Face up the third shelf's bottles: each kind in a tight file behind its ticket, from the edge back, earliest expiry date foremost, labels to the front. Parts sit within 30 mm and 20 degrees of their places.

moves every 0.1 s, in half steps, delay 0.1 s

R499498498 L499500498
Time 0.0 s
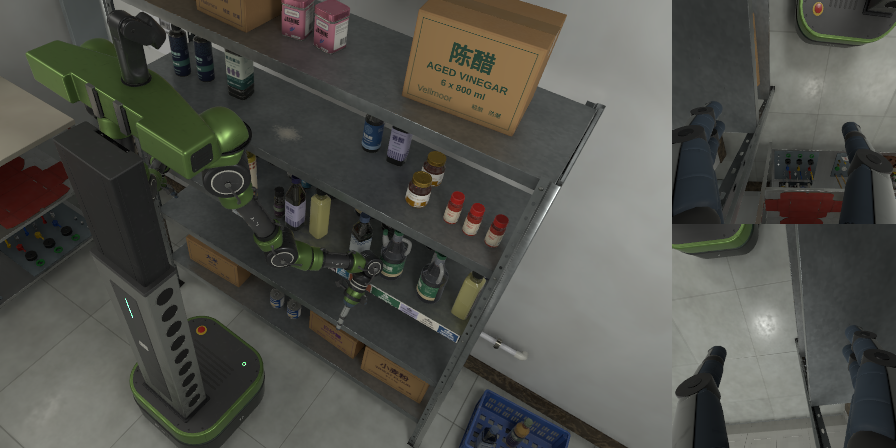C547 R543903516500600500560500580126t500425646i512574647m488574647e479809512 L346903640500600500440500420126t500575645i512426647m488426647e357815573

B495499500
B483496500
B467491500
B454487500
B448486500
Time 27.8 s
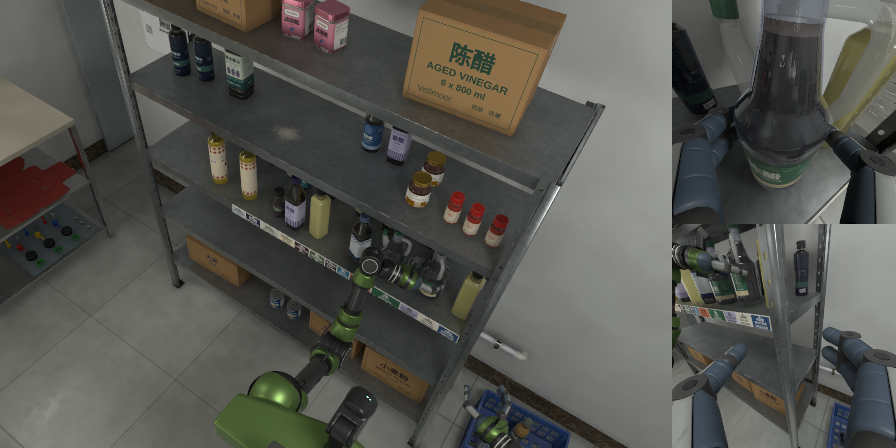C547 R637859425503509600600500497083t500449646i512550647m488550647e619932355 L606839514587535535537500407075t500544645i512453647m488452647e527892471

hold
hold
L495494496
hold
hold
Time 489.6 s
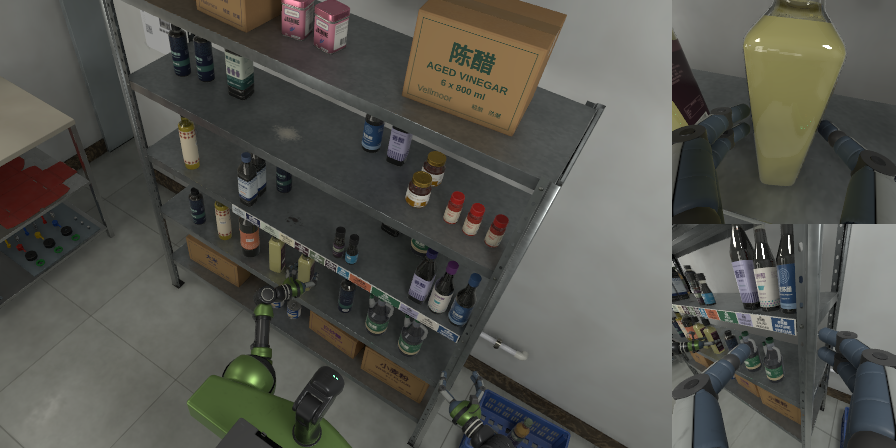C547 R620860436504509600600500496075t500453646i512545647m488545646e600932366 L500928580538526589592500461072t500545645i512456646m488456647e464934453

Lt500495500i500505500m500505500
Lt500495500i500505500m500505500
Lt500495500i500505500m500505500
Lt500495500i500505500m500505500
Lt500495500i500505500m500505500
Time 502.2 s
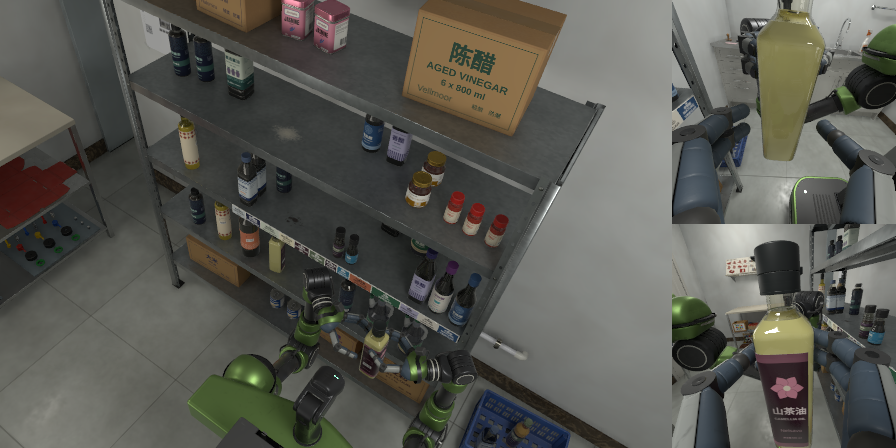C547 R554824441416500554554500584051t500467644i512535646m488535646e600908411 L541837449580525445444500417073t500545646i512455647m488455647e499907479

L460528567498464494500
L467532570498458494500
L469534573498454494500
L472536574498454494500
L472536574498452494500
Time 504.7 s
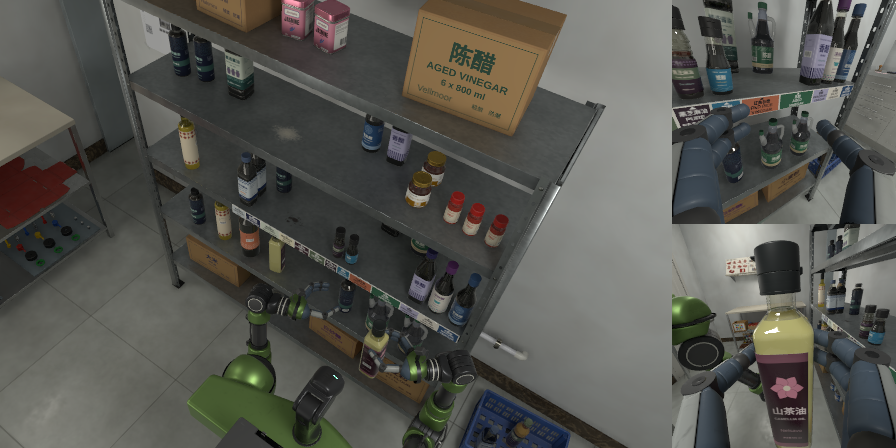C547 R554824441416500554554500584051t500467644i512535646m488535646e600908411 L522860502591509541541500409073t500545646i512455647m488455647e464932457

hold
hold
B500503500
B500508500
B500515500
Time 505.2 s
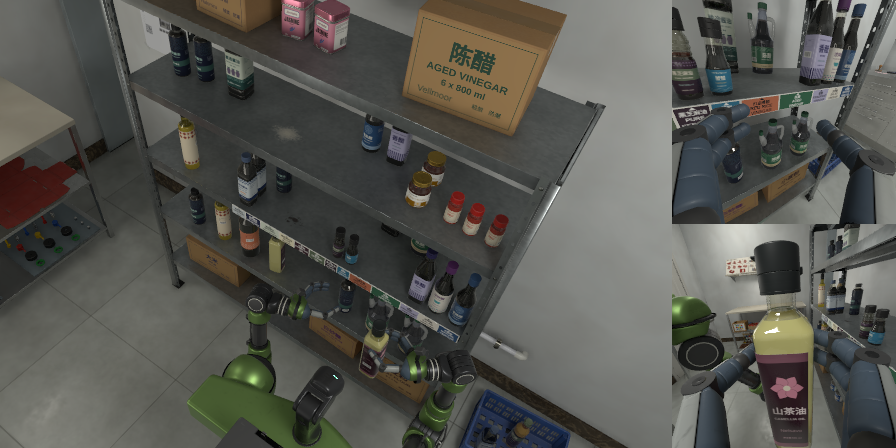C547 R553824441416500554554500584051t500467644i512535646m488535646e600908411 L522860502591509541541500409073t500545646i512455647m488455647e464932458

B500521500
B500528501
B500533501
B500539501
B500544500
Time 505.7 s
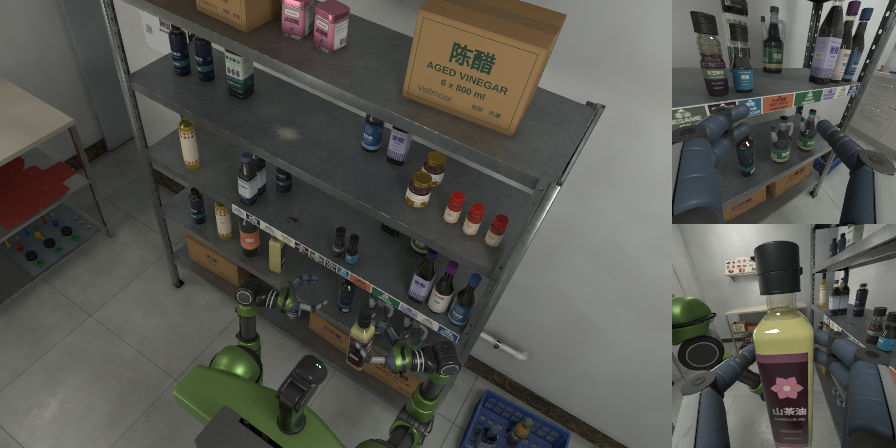C547 R542824448416500554554500584051t500467644i512535646m488535646e590908418 L510860509591509541541500409073t500545646i512455647m488455647e454932464

B500549501
B500553501
B500558501
B501562501
B501566501
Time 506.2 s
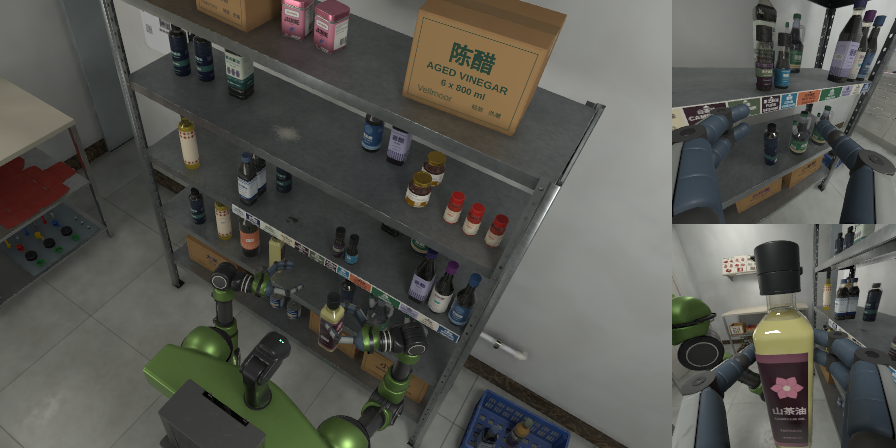C547 R520824463416500554554500584051t500467644i512535646m488535646e569908432 L488860524591509541541500409073t500545646i512455647m488455647e433932478

B500569501
B500572501
B500575501
L498498497 B500577501
B500578501
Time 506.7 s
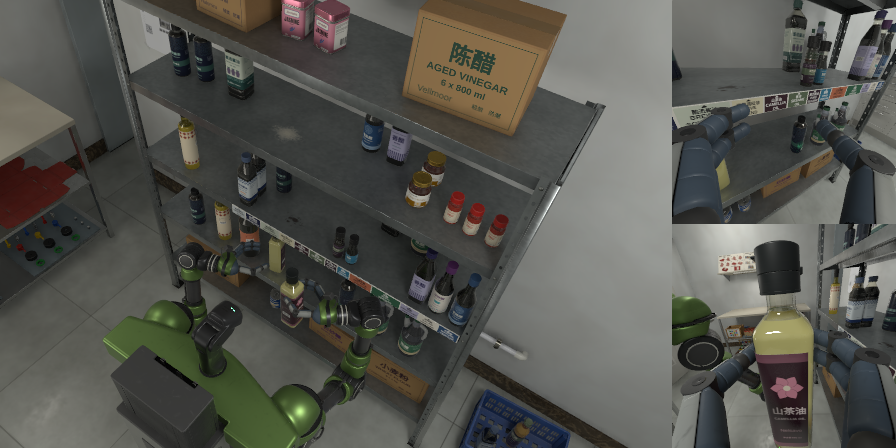C547 R489824483416500554554500584051t500467644i512535646m488535646e539908452 L457860544591509541542500409073t500545646i512455647m488455647e403932498

B501578502
B501578502
B500578502
B500578501
B500577501
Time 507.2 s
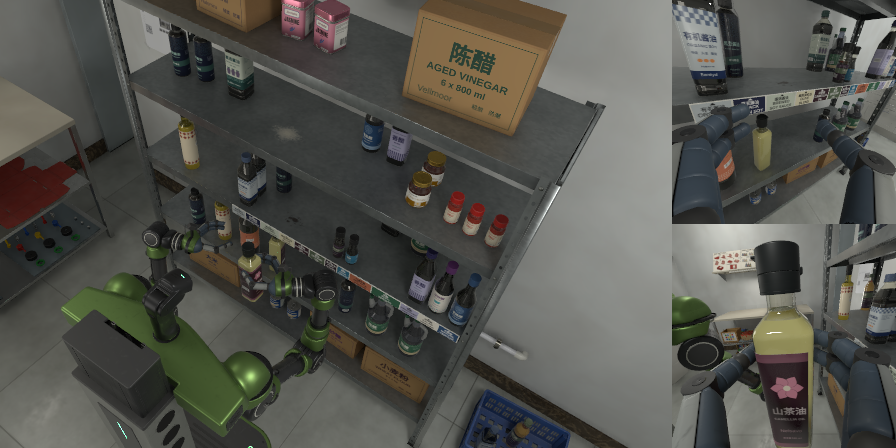C547 R455824506415500553553500585051t500467644i512535646m488535646e505908475 L422860567590509542542500409073t500545646i512455647m488455647e369932519

B500575501
B500572501
B500569501
B500567501
B500563501
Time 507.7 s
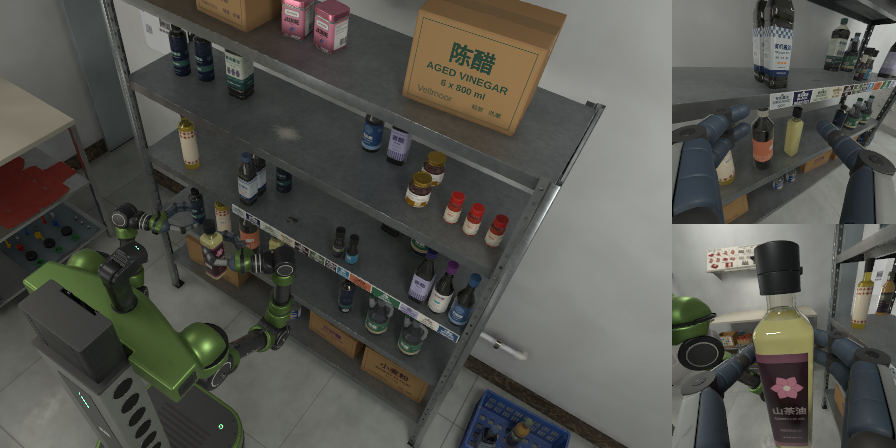C547 R423824526415500553553500585051t500467644i512535646m488535646e473908495 L390860587590509542542500409073t500545646i512455647m488455647e336932540

B501559501
B501555501
B500551501
B500545501
B500539501
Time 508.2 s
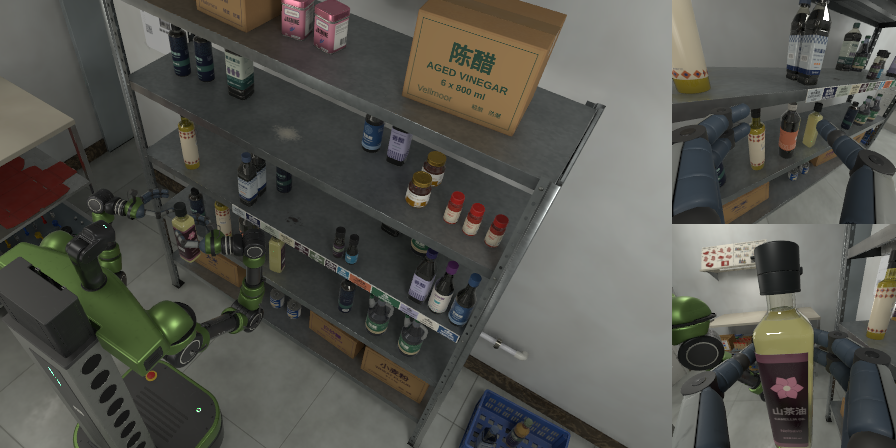C547 R397824543415500552552500585051t500467644i512535646m488535646e444908514 L363860604590509543543500410073t500545646i512455647m488455647e307932558

B500534501
B500529500
B500523500
B500516500
B500510500
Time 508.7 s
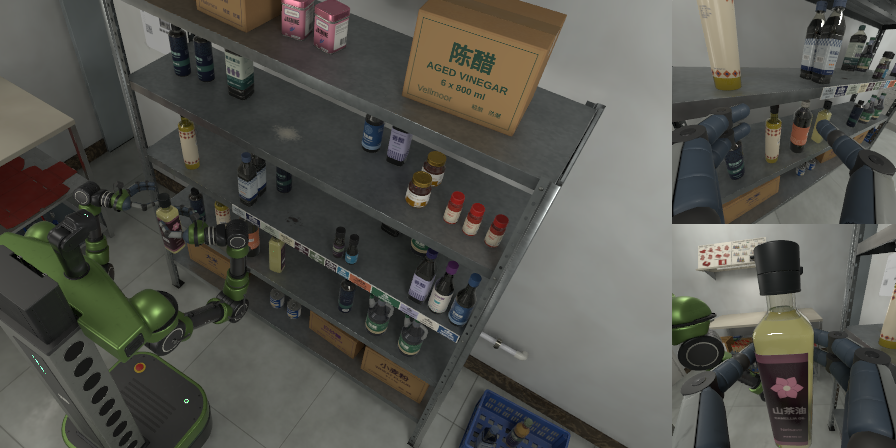C547 R385824551415500552552500585051t500467644i512535646m488535646e434908521 L352860611590509543543500410073t500545646i512455647m488455647e297932565

hold
hold
hold
hold
hold
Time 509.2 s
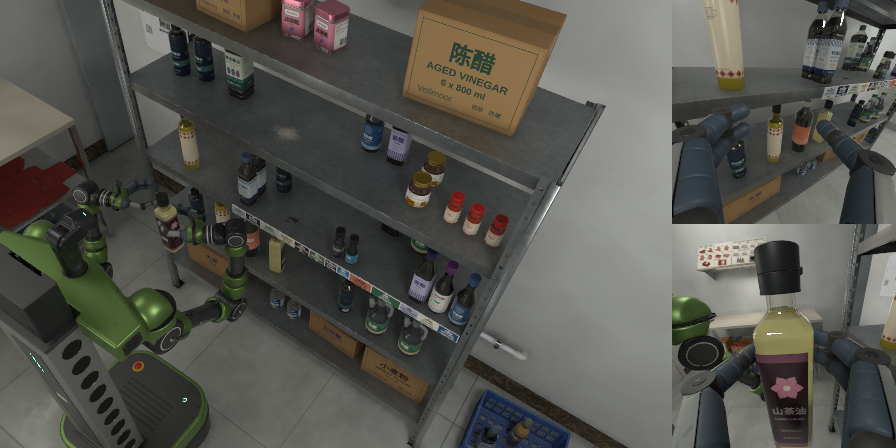C547 R385824551415500552552500585051t500467644i512535646m488535646e432908522 L351860612590509543543500410073t500545646i512455647m488455647e295932566

R511498498500506500500
R528498496500512500500
R556498495500524500500
R578496493500532500500t500536486i500465489m500465488
R595496492500540500500
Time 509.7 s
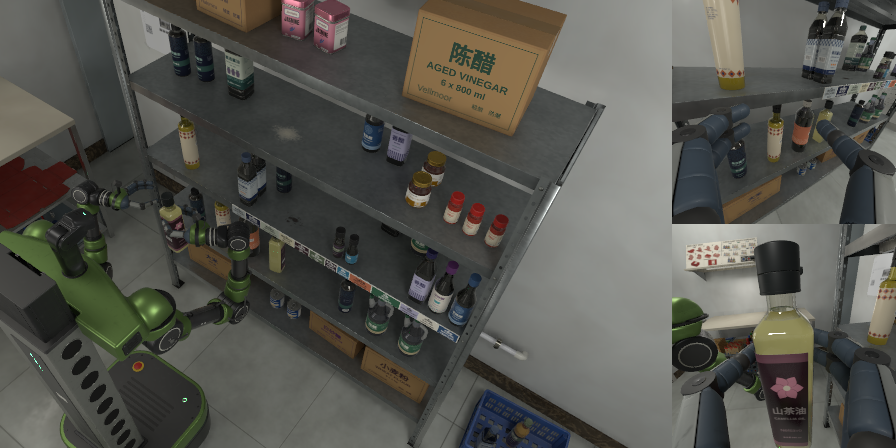C547 R390824551420500559559500580051t500467644i512535646m488535646e434908520 L351860612590509543543500410073t500545646i512455647m488455647e295932566

R604494493502544499500
R607494494502548499500
R610494494501548502500
R608494495501548502500
R608494495500548500500
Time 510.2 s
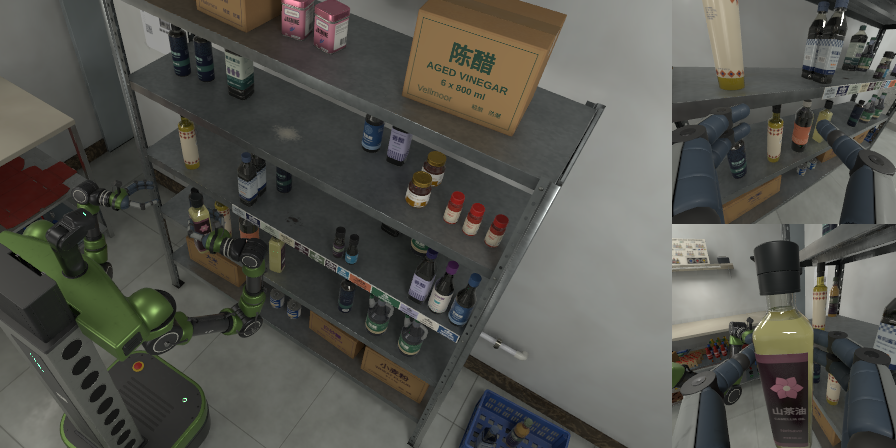C547 R413824551443500582582500557051t500467644i512535646m488535646e448908508 L351860612590509543543500410073t500545646i512455647m488455647e295932566

R607494496502548499500
R606494495500548500500
R606494495500546500500
R607494496500546500500
R607494496502548499500
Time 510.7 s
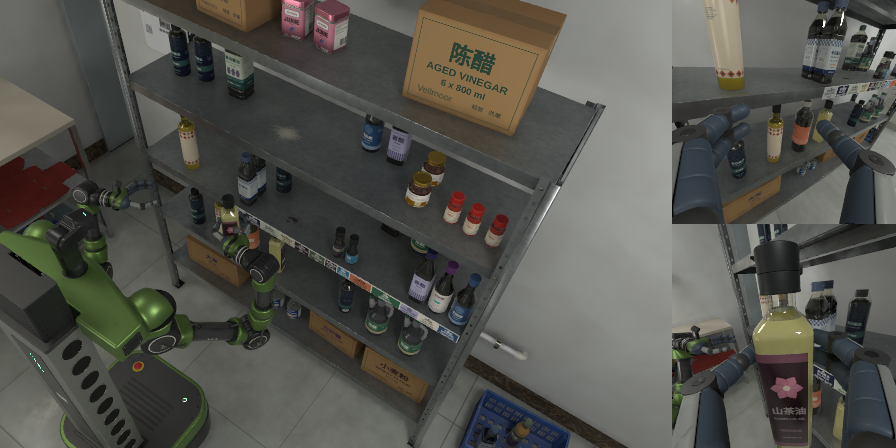C547 R437823551475500597597500525051t500467644i512535646m488535646e456908496 L351860612590509543543500410073t500545646i512455647m488455647e295932566

R606494499502548499500
R605494498500548500500
R606494499500548500500
R605494498500548500500
R606494499502548499500
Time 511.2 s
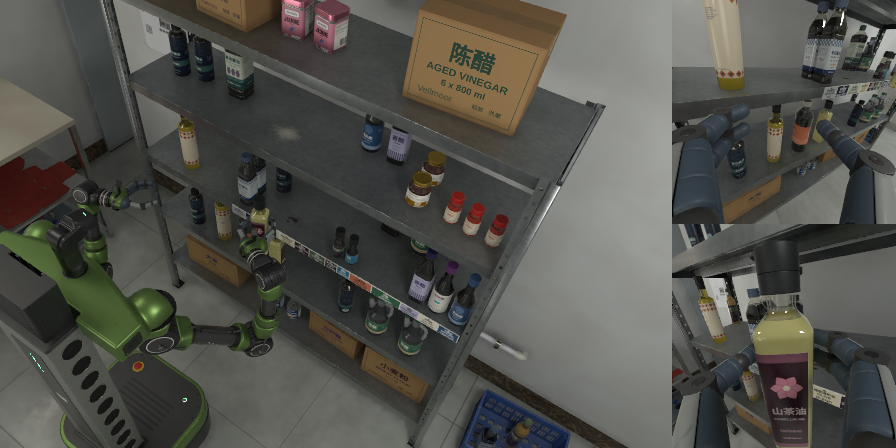C547 R462823551510501600600500490051t500467644i512535646m488535646e460907488 L351860612590509543543500410073t500545646i512455647m488455647e295932566

R604494500502548499500
R605494502502548499500
R600490512500542500500
R595490527500536500500
R585490555500526500500
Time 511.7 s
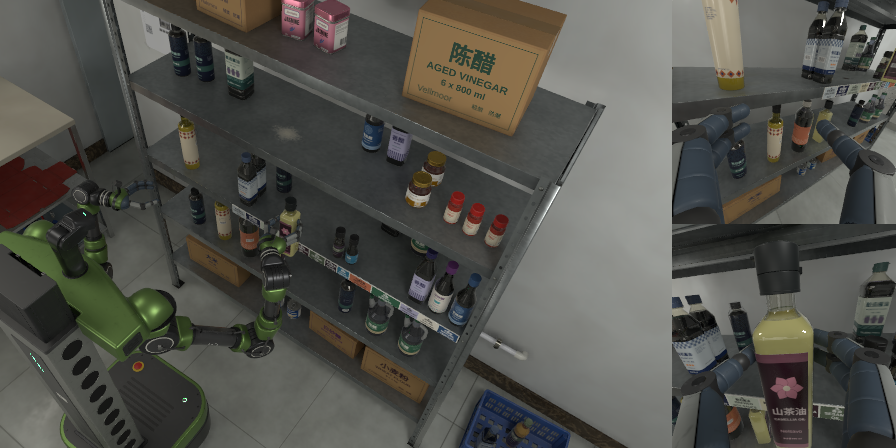C547 R486823552542500591591500458051t500467644i512535646m488535646e461907487 L351860612590509543543500410073t500545646i512455647m488455647e295932566

R577494581
R567494599502506499500
R559494605502502499500
R549494597
R541494583
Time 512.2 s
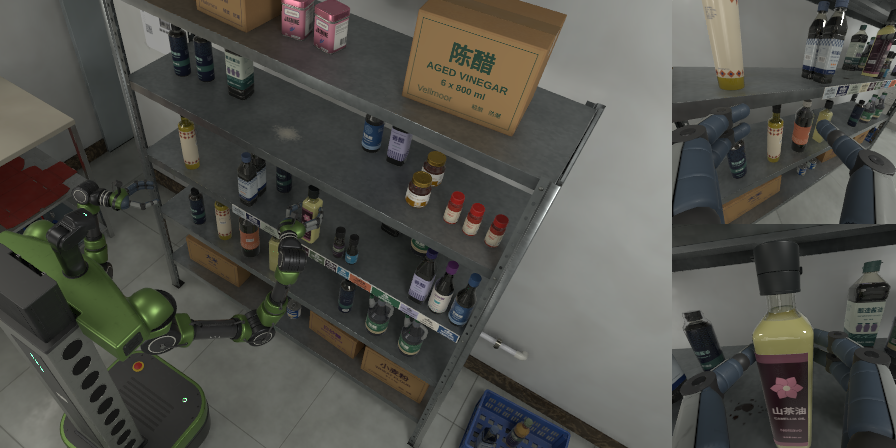C547 R503823570551501586586500449051t500467644i512535646m488535646e460902496 L351860612590509543543500410073t500545646i512455647m488455647e295932566

R533496567
R525500555
R518506540
R512514530
R506516517
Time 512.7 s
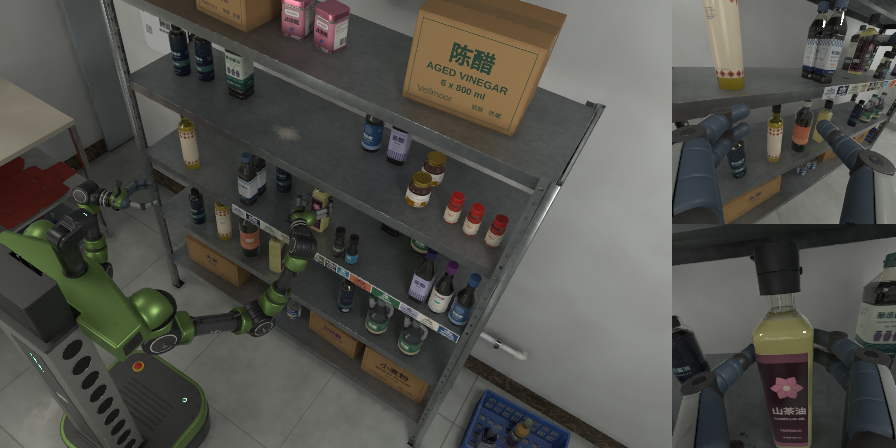C547 R510825584551500586586500449051t500467644i512535646m488535646e459898503 L351860612590509543543500410073t500545646i512455647m488455647e295932566

R502516511
R499508503
hold
R496498498
R497500499t500528491i500473493m500473492
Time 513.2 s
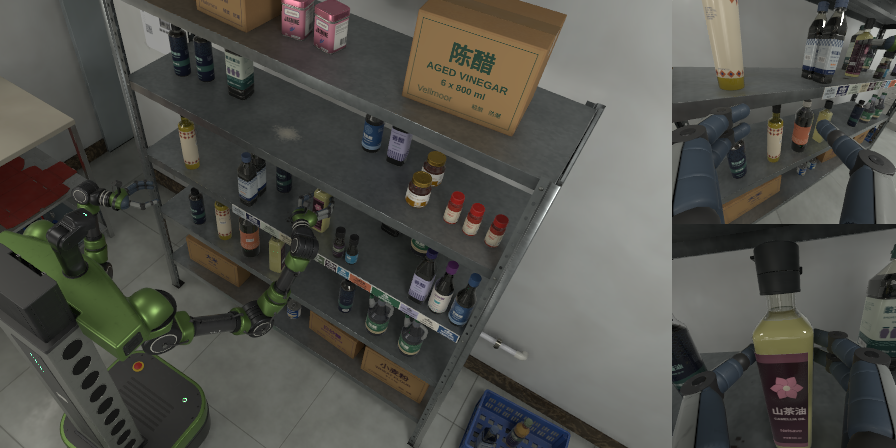C547 R511827585551500586586500449051t500467644i512535646m488535646e458899503 L351860612590509543543500410073t500545646i512455647m488455647e295932566

R497500499t500510499i500491499m500490499
Rt500499500i500501500m500501500
Rt500498500i500502500m500502500
Rt500498500i500503500m500503500
Rt500497500i500504500m500504500
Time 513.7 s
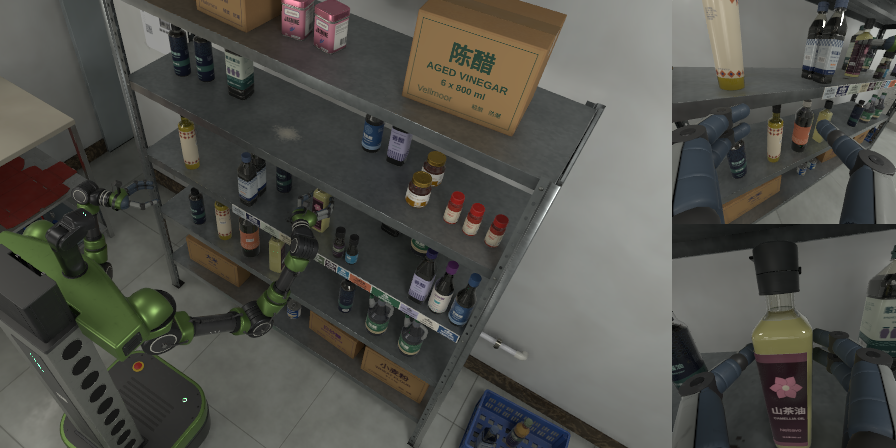C547 R511827585551500586586500449057t500464645i512537646m488537646e458900503 L351860612590509543543500410073t500545646i512455647m488455647e295932566

Rt500489500i500510500m500510500
Rt500488500i500508500m500508500
Rt500492500
hold
hold
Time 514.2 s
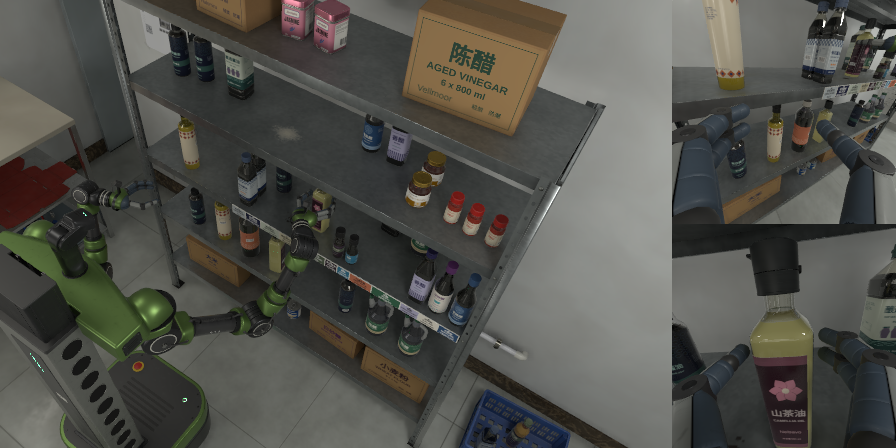C547 R511828585551500586586500449076t500453645i512546646m488546646e458900503 L351860612590509543543500410073t500545646i512455647m488455647e295932566

hold
hold
hold
hold
R501498497
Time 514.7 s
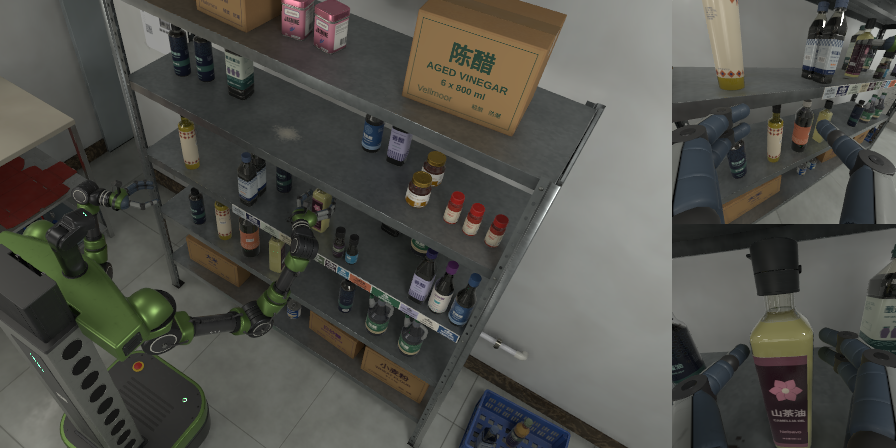C547 R511828585551500586586500449076t500453645i512546646m488546646e458900503 L351860612590509543543500410073t500545646i512455647m488455647e295932566

hold
hold
hold
R493498488 L506512501t500504500i500497500m500497500
R486496478 L515530505498498501500
R474496459 L530560510499494503500
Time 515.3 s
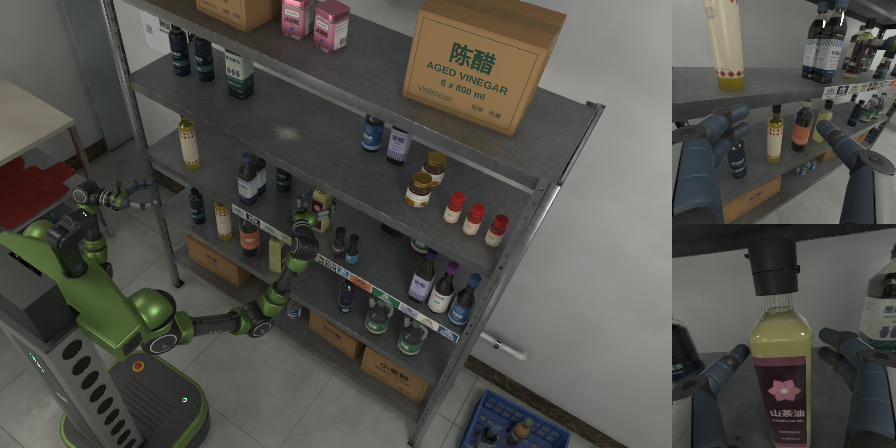C547 R511828585551500586586500449076t500453645i512546646m488546646e458900503 L351860612590509543543500410074t500546646i512455647m488455647e295932566

R465496441 L542584514498492504500
R454498423 L552604519497490507500
R444498408 L556614521497490507500
R439498399 L559618522497488507500
R438498398 L559622522497488507500
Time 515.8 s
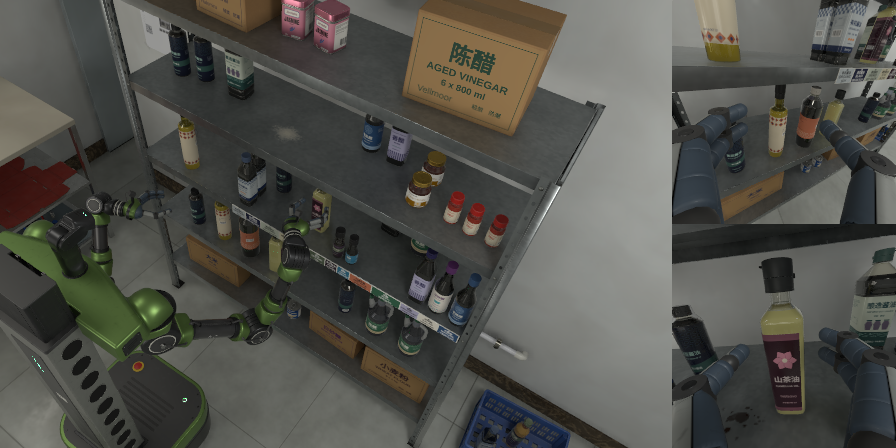C547 R503827572551500586586500449076t500453645i512546646m488546646e458905497 L360877615587512547548500412080t500549646i512452647m488452647e299939552

R447498413 L559622522497488507500
R462498436 L559622522497490507500
R478498464 L559620522494490506500
L560618524494490506500
L559606526496490505500
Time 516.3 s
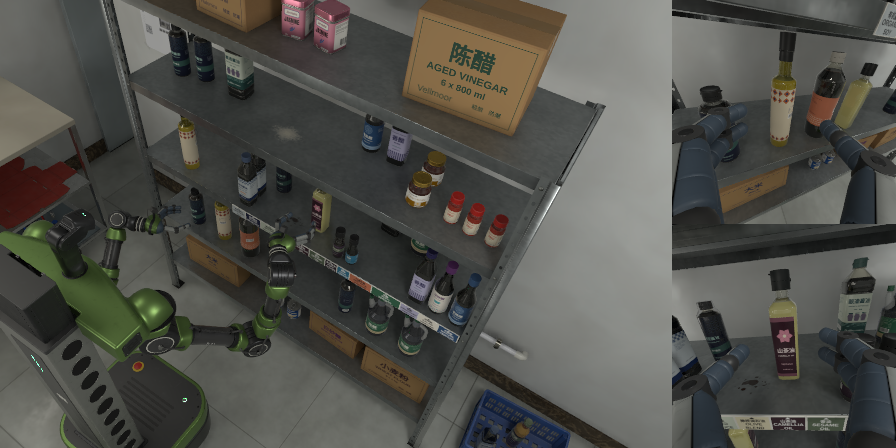C547 R494827556551500586586500449076t500453645i512546646m488546646e458909489 L373904620583517554555500416080t500549646i512452647m488452647e301943536

L559590529498490504500
L550560527
L538534523499496503500
L523512514
L511502507
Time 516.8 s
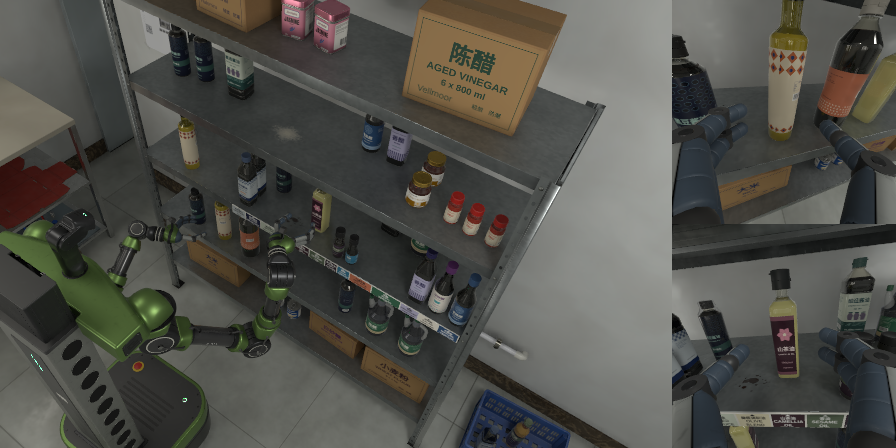C547 R493827555551500586586500449076t500453645i512546646m488546646e458909489 L386922627579520558559500420080t500549646i512452647m488452647e302943534

hold
hold
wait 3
L496500500
hold
hold
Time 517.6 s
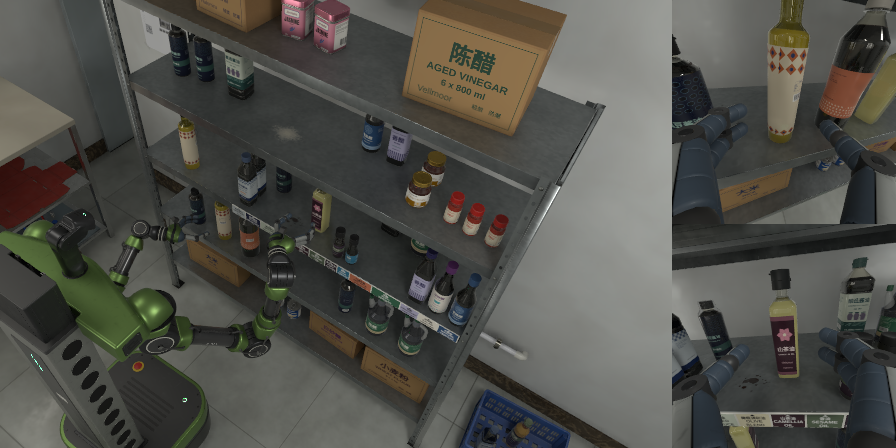C547 R493827555550500586586500450076t500453645i512546646m488546646e458909489 L387922627579521558560501420080t500549646i512452647m488452647e303943535

hold
L498498501
hold
hold
L505498504
L513498509
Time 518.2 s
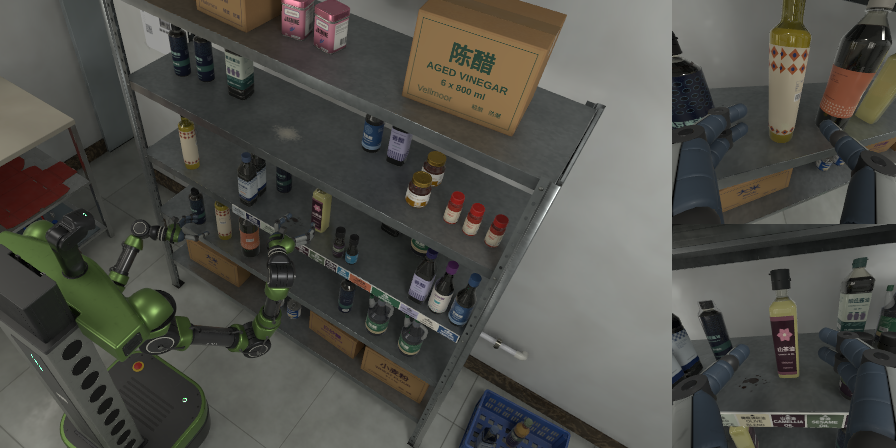C547 R493827555550500586586500450076t500453645i512546646m488546646e458909489 L387922628579521558560501420080t500549646i512452647m488452647e303943535

L526498519
L539498528
L549500536
L551498536
L546498535499500498500
